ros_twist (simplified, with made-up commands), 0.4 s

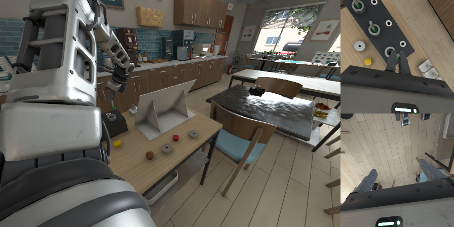R 310 -256 445, 0 0 -100, 0 100 0, 110. L 236 690 221, -38 42 -82, 73 68 1, 9. Base. Head 48 32. Camera 99 66 480, 57 63 -54, 74 -67 0

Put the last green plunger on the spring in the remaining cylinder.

right_twist: {linear: {x: 0.000, y: 0.000, z: 0.000}, angular: {x: 0.00, y: 0.00, z: 0.00}}
right_gripper: {position: 0.110}
left_twist: {linear: {x: 0.000, y: 0.000, z: 0.000}, angular: {x: 0.00, y: 0.00, z: 0.00}}
left_gripper: {position: 0.000}
cmd_vel: {linear: {x: -0.038, y: 0.000}, angular: {z: -0.005}}
head: {pan: 0.00, tilt: 0.00}
